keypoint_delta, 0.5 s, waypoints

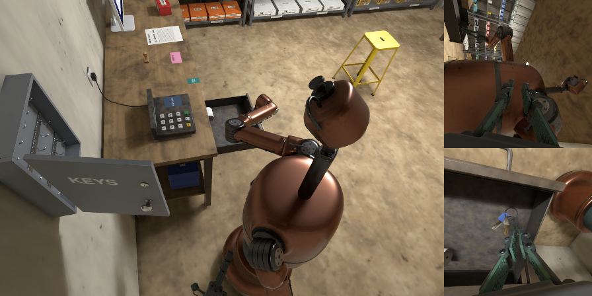R 237 1414 1049, -27 94 -21, 61 0 -79, 8. L 84 1138 216, 39 -36 85, -6 -93 -37, 22. Camera 1528, 4 84 55, 100 -5 0

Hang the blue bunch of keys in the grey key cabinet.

R492439486521507507512507519 L474461538513520505522522492
